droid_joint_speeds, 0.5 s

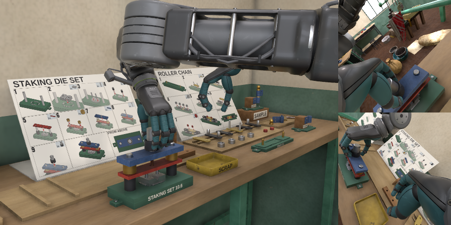R joints 78 23 -72 99 -120 74 -146, 549 43 184, 0 0 -100, 78 62 -1, 28, tips 15 25 124, 21 68 125, 4 68 126, -12 69 122. L joints 96 40 -104 74 114 -114 -151, 514 295 127, 0 -1 -100, 99 -11 0, 33, tips 15 -20 124, 21 -69 125, 4 -68 126, -12 -69 122. Torso joints 331. Base. Camera -165 759 354, 78 -60 -18, -61 -80 0

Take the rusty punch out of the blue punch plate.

[0.00, 0.00, 0.00, 0.00, 0.00, 0.00, 0.00, 0.71, 0.000, 0.000, 0.000, 0.000, 0.000, 0.000, 0.000, 0.000, 0.000, 0.000, 0.000, 0.000, 0.00, 0.00, 0.00, 0.00, 0.00, 0.00, 0.00, 0.86, 0.005, -0.050, -0.013, -0.002, 0.028, -0.007, 0.000, 0.014, -0.007, 0.000, 0.008, 0.000, 0.000, 0.000, 0.000, 0.000]
